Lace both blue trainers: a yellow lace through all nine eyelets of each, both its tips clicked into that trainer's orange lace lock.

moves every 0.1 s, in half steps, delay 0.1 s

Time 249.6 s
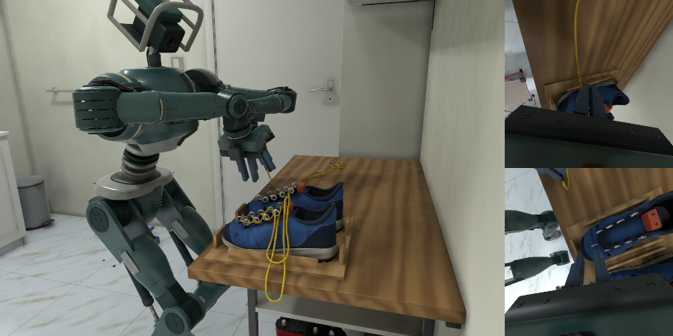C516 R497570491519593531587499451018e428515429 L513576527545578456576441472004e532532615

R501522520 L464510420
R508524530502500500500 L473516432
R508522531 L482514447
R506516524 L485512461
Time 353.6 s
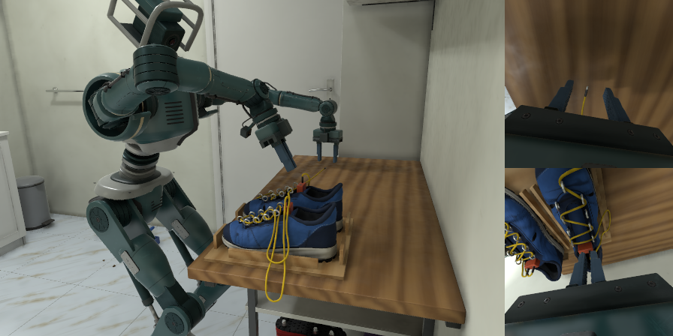C516 R525564489542589482544498590008e453498445 L577598633500600500584500445056e509530663

hold
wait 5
L496510496500500500462
L491518493
L491520493
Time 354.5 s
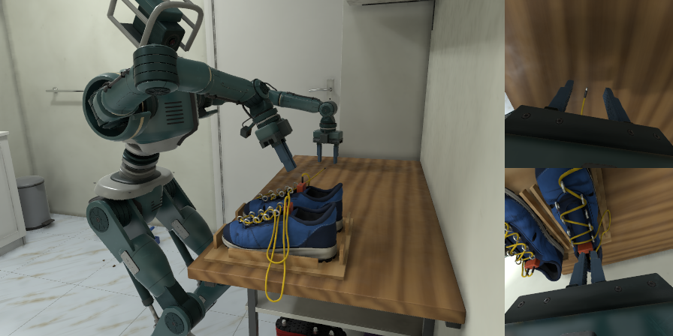C516 R525564489542589482544498590008e453498445 L576600632500600500584500445056e509530663

L494514494
hold
L498502498
hold
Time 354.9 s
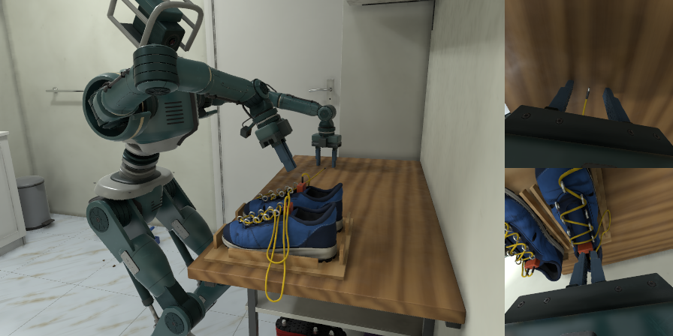C516 R525564489542589482543498590008e453498445 L575602631501600500584500445047e509531663

hold
hold
hold
hold
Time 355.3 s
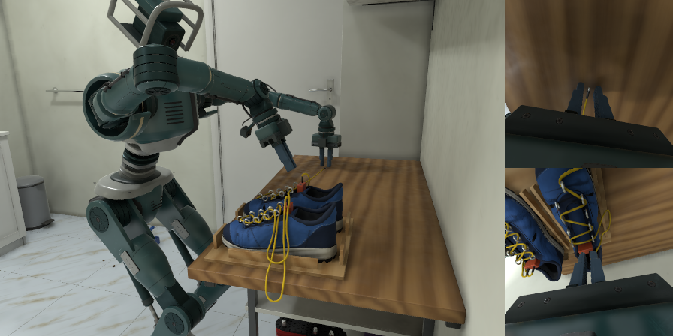C516 R525564489542589482544498590008e453498445 L575602631501600500584500445018e509531663

hold
L500504498
L500506496
L498508496
L498508496
L498508496
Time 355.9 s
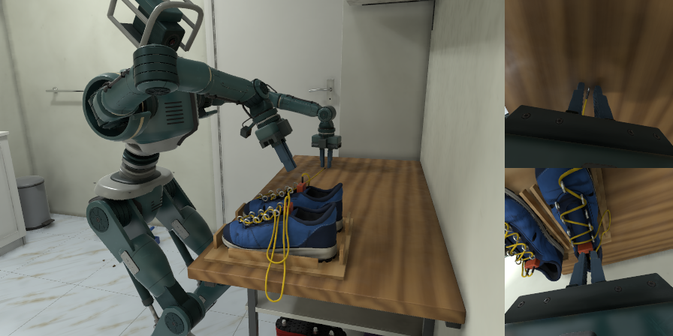C516 R525564489542589482544498590008e453498445 L575603630501600500584500445018e509531663

L500506496
L500506496
L500500500
hold
hold
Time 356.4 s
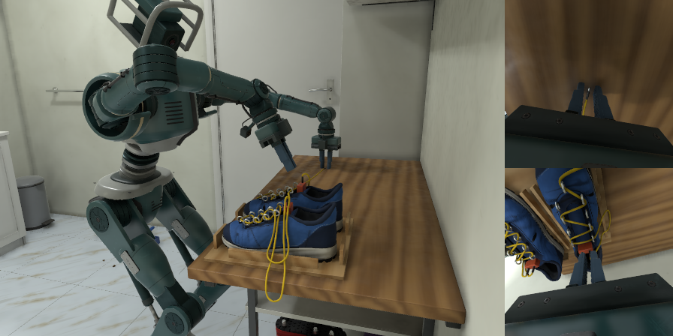C516 R525564489542589482544498590008e453498445 L575604630500600500583500445018e510532663

hold
hold
hold
L500500500500500500482
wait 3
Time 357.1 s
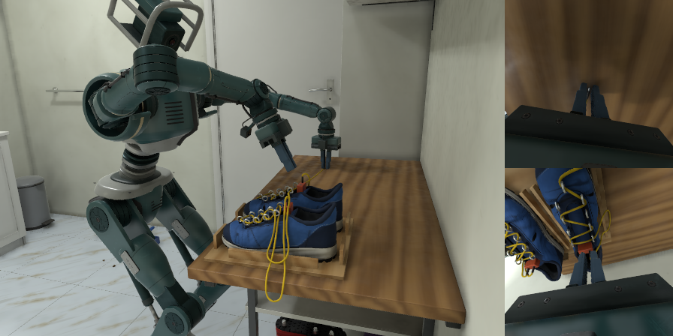C516 R525564489542589482544498590008e453498445 L575604630501600500584500445005e510532663

hold
hold
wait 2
L500472500
R500500500500500500510 L500444498
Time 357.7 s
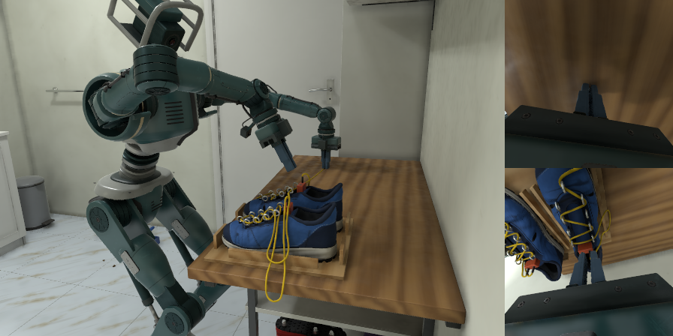C516 R525564489542589482544498590008e453498445 L575604630500600500583500445004e510532663

R498500500502504500500 L495434492498498498500
R494500500506510502500 L486444479496500496500
R488500501510520503500 L475458456494500494500
R482500499516528505500 L463470432491500493500
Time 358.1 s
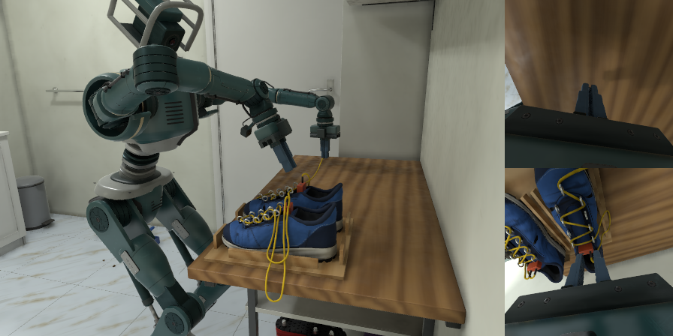C516 R524564489540590482548496588018e453498445 L573591627503600498584497445004e508529665

R478500502521534507500 L454476417487498491500
R474500502523538506500 L449476409485498491500
R474500502523540506500 L447474405485500491500
R474500502525540506500 L447474403485500489500
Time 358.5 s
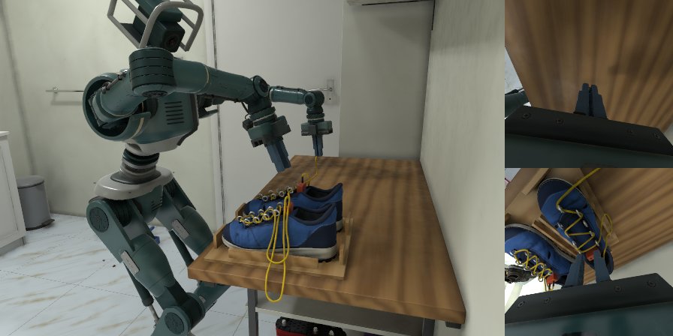C516 R518563490532594487572485568018e451500443 L561585607510599488583485447004e505527668

R476500502525540508500 L447474403485500489500
R476500504523540508500 L447474405485500489500
R476500504523540508500e485500489 L447476403485500489500e519498485
R474502504523540506500 L447478403485500489500e525498478
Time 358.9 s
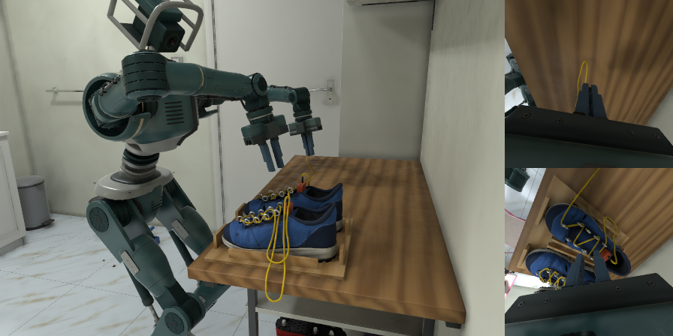C516 R514563491525597495587480545018e449501441 L552580589518596479582474449004e506528667

R474504504525542506500 L447480403485500489500
R476508504525542506500 L447484403485498491500
R476510504525542508500 L445490402485498489500
R476514504525540508500 L445494402485500489500
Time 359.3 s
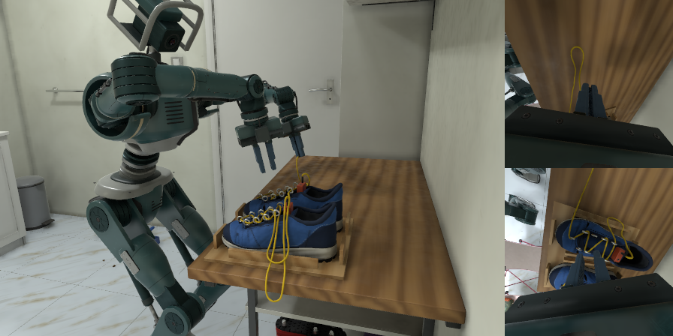C516 R509564491520598505597479513018e444502438 L540576569525592470580463453004e512529661

R476516506525540506500 L445496402483500489500
R476516504523540506500 L445498404483498489500
R476514504525542506500e471512484 L445498404485498489500e548524410
R476514504525542508500 L445498402485500489500
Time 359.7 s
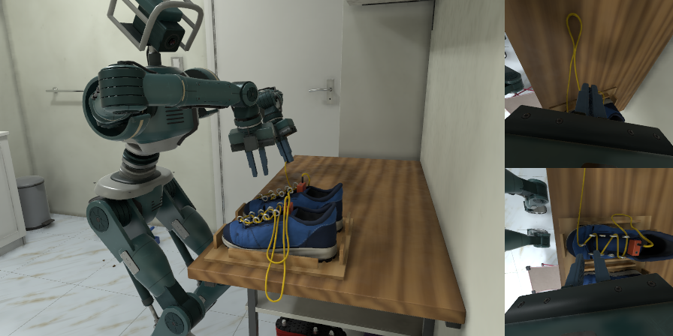C516 R504568492518597516597485480018e439506435 L528575549533585460577451459004e522534646

R478514506525540508500 L445496402485500489500
R478516506525540506500 L445498404485498489500
R482516507520536505500 L449500407487498489500
R487518513516530505500 L452502413489500491500
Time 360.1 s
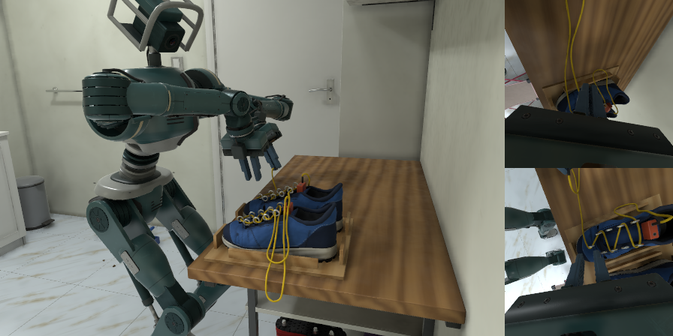C516 R499571494521594528585497448018e431511431 L515575526541577451572440465004e530542617

R500522524510518503500 L460508423
R508524530506508502500 L467514434496500498500
R512522529 L476516450
R510516521 L483514463
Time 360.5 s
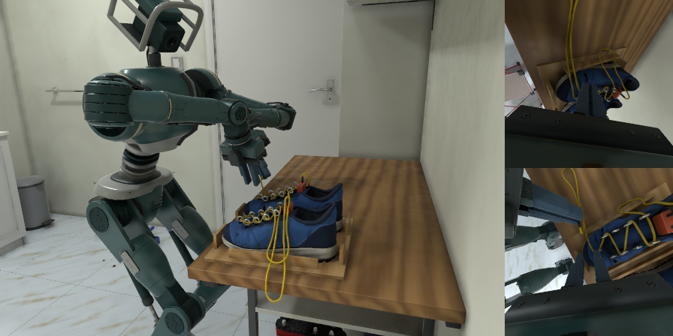C516 R499575498522592532580502441018e433513431 L508577513542575449571437467004e529546603

R505508512 L491506481
R502502504
hold
L500500500
hold
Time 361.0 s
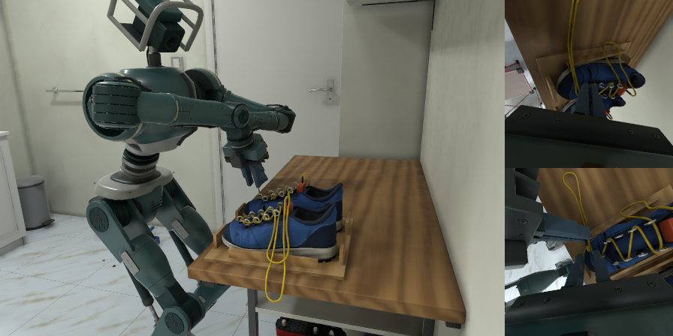C516 R500577501522592532581501441018e436513432 L507578509542574448571437468004e528547597

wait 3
R507500508e510490505
R511500513498500500500
R511500515
R509502511498500500500
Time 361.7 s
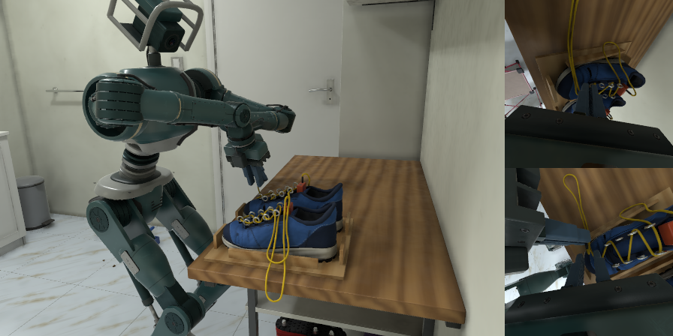C516 R502577502522593531581501441018e438512433 L507578509542574448571437468004e528547597

R507500508
hold
R500500500
hold
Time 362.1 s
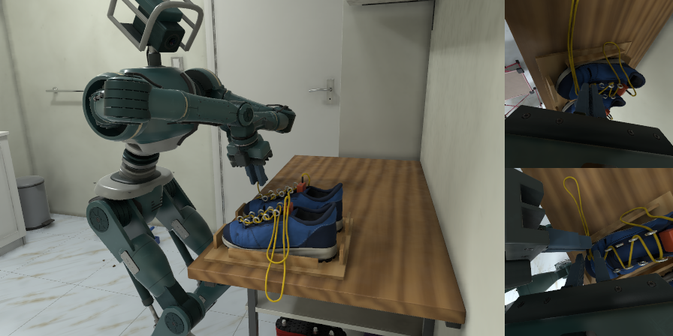C516 R503577504522593530581501441018e440512434 L507578509542574448571437467004e528547597

R500500500500500500482
R500500500
hold
hold
hold
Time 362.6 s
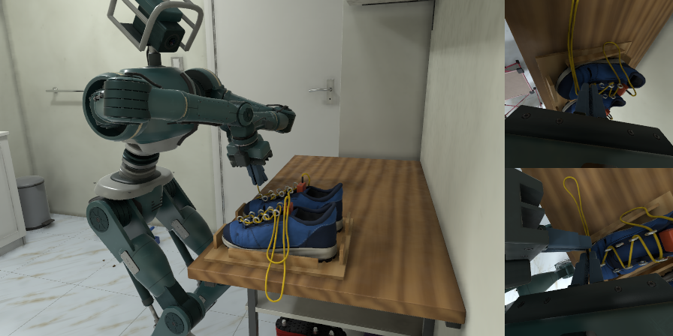C516 R503577504522593530581501441004e440512434 L507578509542574448571437467004e528547597

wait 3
L500500500500500500510
L500500500500500500506
hold
hold
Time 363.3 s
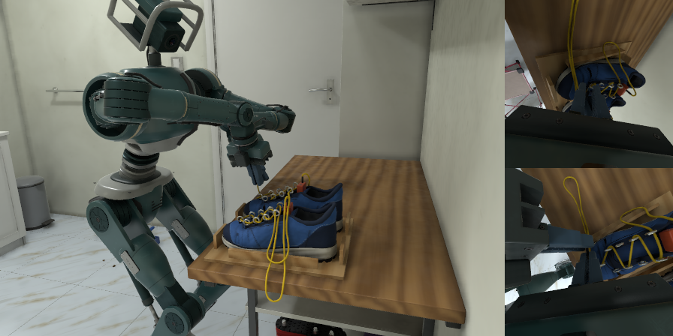C516 R503577504522593530581501441004e440512434 L507578509542574448571437467010e528547597

R498502494502498496500 L500500498502500504521
R493502486503494490500 L498498494505500510500
R486504477507488481500 L495494490507500518500e503488492
R482506469510484477500 L493492486510500525500
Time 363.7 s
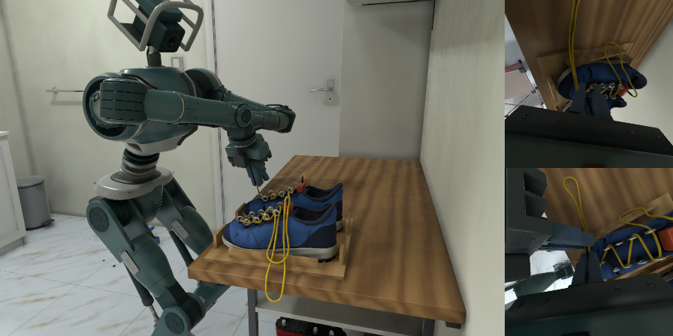C516 R502577502525591532582497443004e434514432 L507578508539577450574441466023e528546596

R479508463512482473500 L493492484512500529500
R479508461512482473500 L491492485512500529500
R481508465510482473500 L491490487510500527500
R484506469508484477500 L493490488510500525500
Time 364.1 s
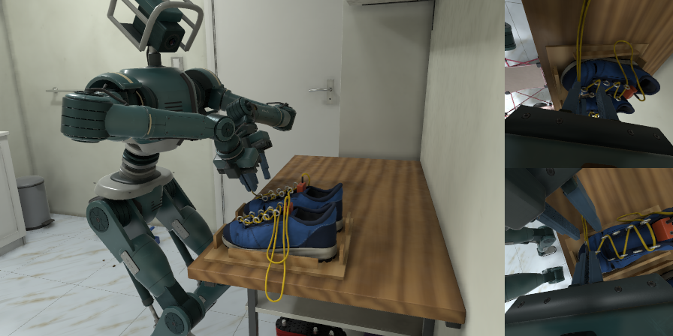C516 R498579494538582543587485453004e416520427 L505576505522588457584460462030e528545592

R492504472507488481500 L501494486507500520500
R506500472505492488500 L509496481505500512500
R518498471504496494500 L516500475502500506500
R524502468 L520506469
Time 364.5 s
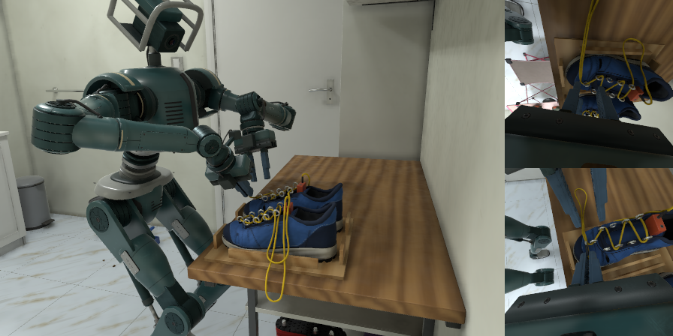C516 R497579489544575549588476459004e409522426 L505575503512592462588472461030e527544590

R520508469 L516514467
R510516471 L506520470
R509514479 L498522476
R515508489 L497518484
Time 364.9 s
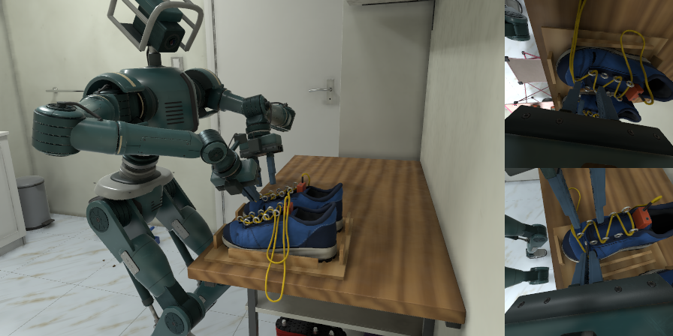C516 R500581482544574550588476459004e409524426 L508578495511592462588473460030e525545585

R518502495 L499510492
R510500499
L500500500
hold
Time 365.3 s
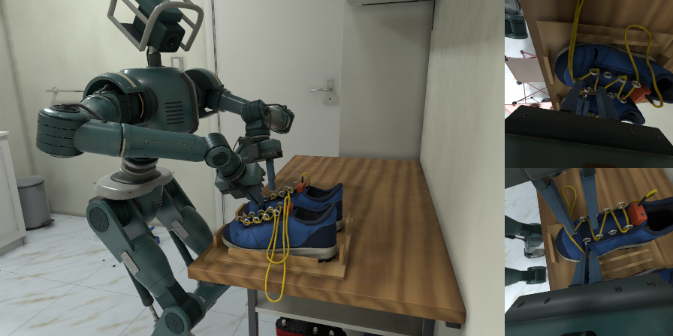C516 R503582481544574550588476459004e411524426 L508580494511592462588473460030e525546584

hold
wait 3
R504506500 L502500496500500500480
R508514499 L504500494
R506514502 L506508494
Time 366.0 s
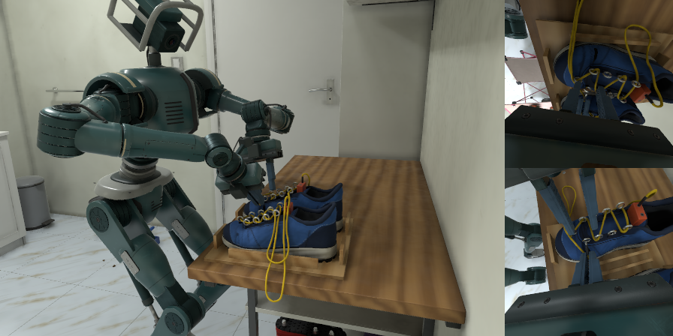C516 R504583481544574550588475459004e412525426 L508580493511592462588473460021e525545583

R504508504 L506518494
R505502508 L504522494
R505498514 L502518496
R507498518502500500500 L502512498
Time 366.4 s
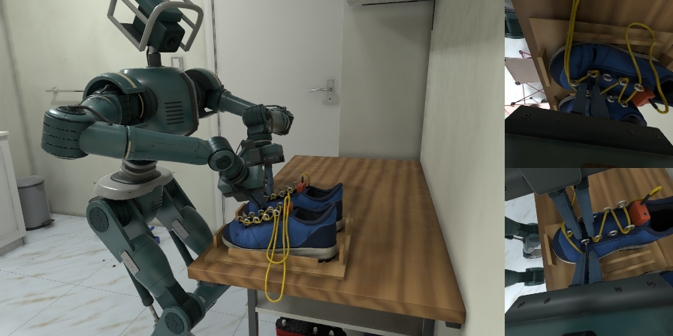C516 R505584482544574550588476459004e414525427 L509583492511592462588473460010e524547583

R507498518e514494501 L502506498
R505498514
R503498510
hold
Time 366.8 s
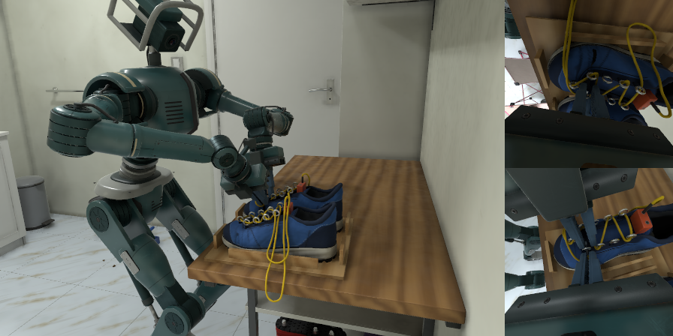C516 R506584485544574551588476459004e417524427 L509584492511592462588473460010e524547583

hold
hold
L498500500500500500490
L498502502
hold
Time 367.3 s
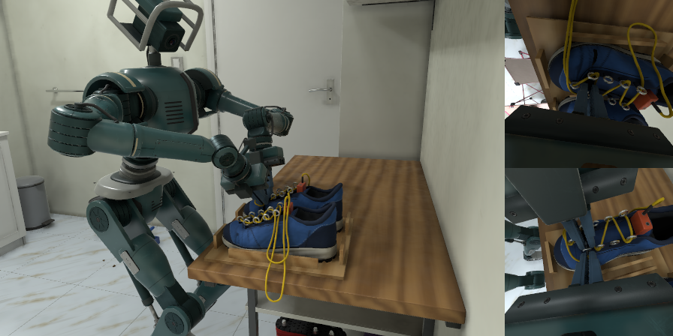C516 R506583485544574551588476459004e417524427 L509585492511592462588473460004e524547583

L500500500
L500500500
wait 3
R498502500500500500510
R498502502500500500506 L500500502502500500500
R498502500 L502498506510496495500
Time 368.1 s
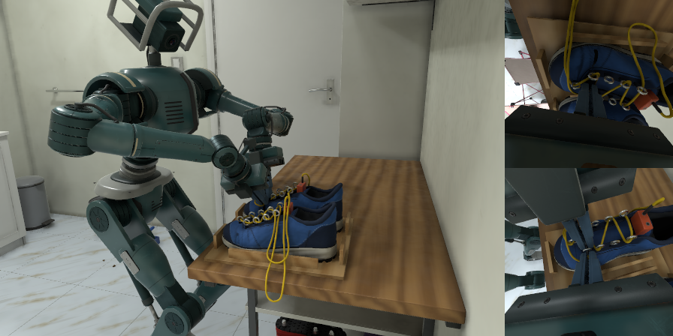C516 R506583485544574551588476459004e417524427 L509585492511592462588473460004e524547583

R498500500504498500500 L503496512520494493500
R498500500510496497500 L503492516529492488500
R498500500514496493500 L505488518533492486500
R500498498516496493500 L503486518529492488500
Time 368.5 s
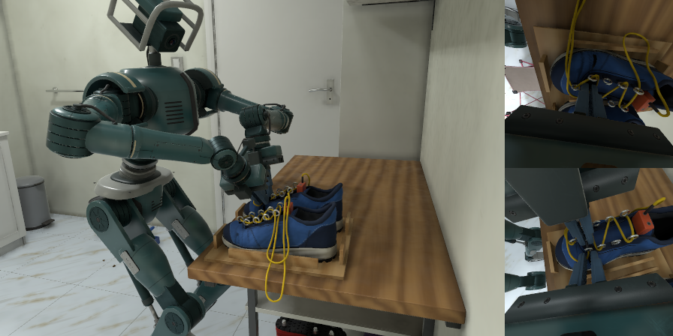C516 R506583485544571555588476459009e415526427 L510583494519596477588473460004e523542576

R500496498514496495500 L503486518523492490500
R498492500508498497500 L503486518
R496490500 L503488516
R496486498496502500500 L503488514492502503500
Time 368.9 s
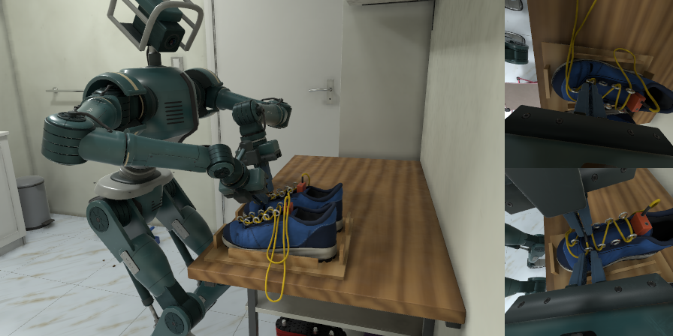C516 R505582485546565561588476459009e412527427 L510581498525596491588473460004e522538573

R496482498492502503509 L501486512486504507500
R494478498490502505500 L499482508488504505500
R494480500488504507500 L494482504492502503500
R498486504485506509500 L496490500486506499500
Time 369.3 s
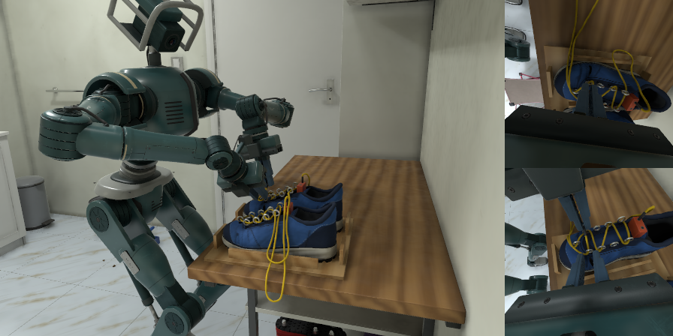C516 R504579485545568557588476459018e412525427 L510578500522596484588473460004e524539578

R503492510481508513500 L502500500476510498500
R505496514479510516500e545466507 L504506500468512496500
R505496514477512518500 L504506500464514497500
R503494514477512518500 L504506500464514497500
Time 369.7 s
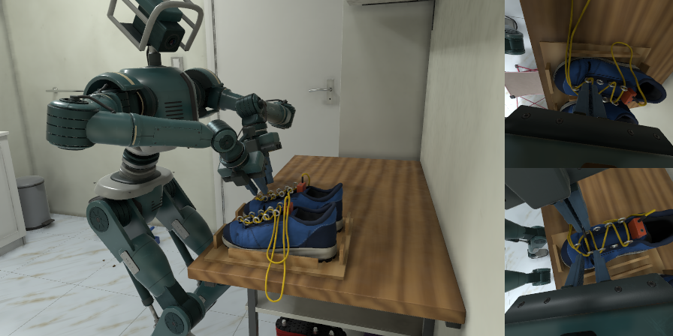C516 R504577487540581544588479457018e420518427 L510577500522591465584464460004e527544589

R503494514477512518500 L504506500464514497500e505528570
R503496514477512518500 L502504500464514497500
R503496512477512518500 L502504502466514496500
R503496510479510516500 L502502502470512498500
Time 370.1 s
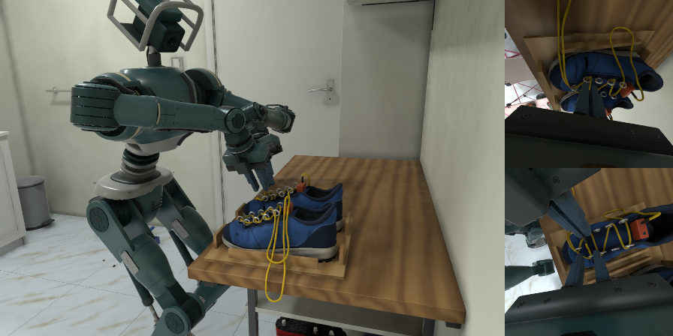C516 R505576490533590528587483453018e429513430 L511578500519580443580454462004e528548600

R503496508485508511500 L502502500476508498500
R500498506492504507500
R500500502 L500502500496502500500
hold
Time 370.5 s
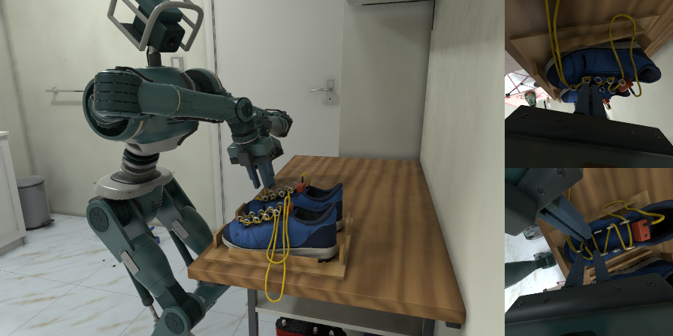C516 R505575492526595516585486450018e437509433 L511579500516569429577446465004e526553609

L500500500500500500500
hold
hold
hold
